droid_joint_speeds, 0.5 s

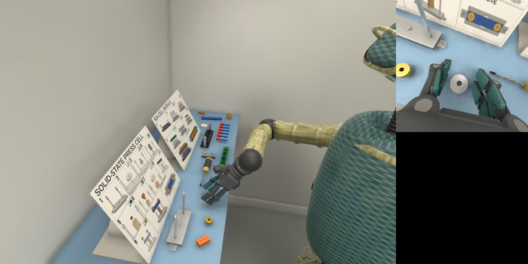R joints 71 19 96 132 39 91 73, 534 176 38, 52 35 -78, 55 -83 0, 57. Torso joints 621. Base. Camera 84 816 737, 56 -68 -47, -76 -64 3

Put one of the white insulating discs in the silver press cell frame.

[-0.02, 0.01, -0.01, 0.00, -0.02, -0.03, 0.00, 0.68, 0.000, 0.000, 0.000, 0.000]
